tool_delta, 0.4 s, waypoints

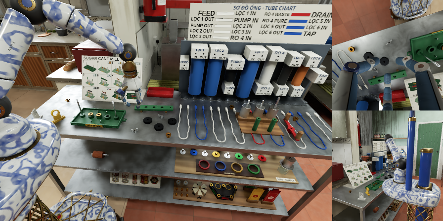R -156 475 703, 1 100 0, -61 1 79, 43, tips 0 -30 147, 26 15 147, -26 15 147. Base. Camera 649, 0 59 80, 100 0 0

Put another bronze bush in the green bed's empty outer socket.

R425378547500500520501t500500500i500500500m500500500 B500500500
